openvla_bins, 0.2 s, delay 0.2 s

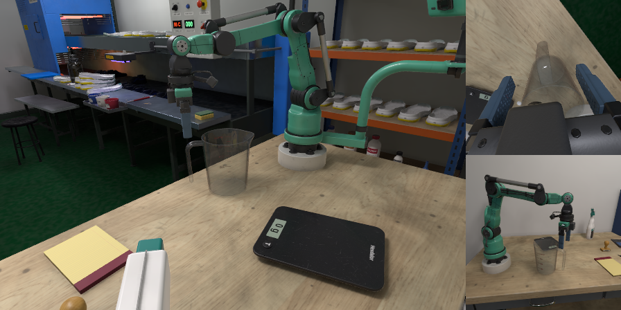R -110 -67 704, 3 92 40, -20 -39 90, 76. Camera 396, -3 -92 -40

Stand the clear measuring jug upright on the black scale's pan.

128 142 134 128 128 128 255
